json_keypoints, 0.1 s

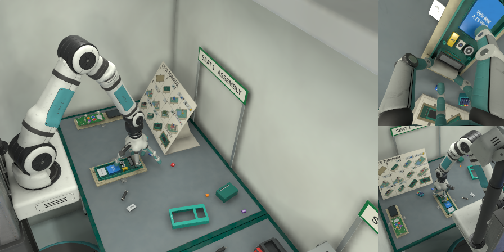R 473 135 42, 6 0 -100, 39 92 3, 55, tips 0 -36 146, 97 -32 141, 23 30 147, -19 27 146, -98 -32 141. Base. Camera 85 -924 1182, 40 66 -64, 88 -47 7
{"arm": {"points": [465.7, 134.5, 161.6, 458.4, 100.5, 40.8, 487.4, 169.7, 42.8], "thumb": [0.0, -36.0, 146.1], "index": [97.1, -31.9, 140.6], "middle": [22.7, 29.8, 146.7], "ring": [-19.4, 26.7, 145.5], "little": [-97.6, -31.5, 140.8]}, "base": [0.0, 0.0, 0.000]}

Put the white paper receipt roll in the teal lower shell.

{"arm": {"points": [465.3, 134.8, 158.7, 460.8, 107.5, 38.1, 484.1, 163.2, 39.7], "thumb": [0.0, -33.3, 145.4], "index": [98.0, -32.0, 140.6], "middle": [20.6, 24.5, 145.4], "ring": [-19.6, 26.9, 145.5], "little": [-97.3, -31.4, 141.0]}, "base": [-0.2, 0.1, 0.000]}
